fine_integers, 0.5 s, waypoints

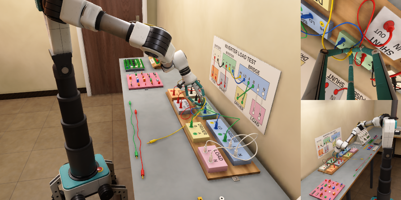R 663 -322 69, 35 -34 -87, 33 92 -22, 9, tips 0 -11 198, 9 5 197, -10 6 199. Base. Camera -107 -1194 703, 40 79 -47, 89 -46 -2
66261,-32189,6933,3921,26656,-4066,919,0,-1081,19796,912,510,19739,-995,622,19886,0,0,0

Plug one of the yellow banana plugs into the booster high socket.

66312,-32199,6866,4238,28710,-2383,0,-100,-517,19617,489,264,19586,-229,87,19610,-9,31,1
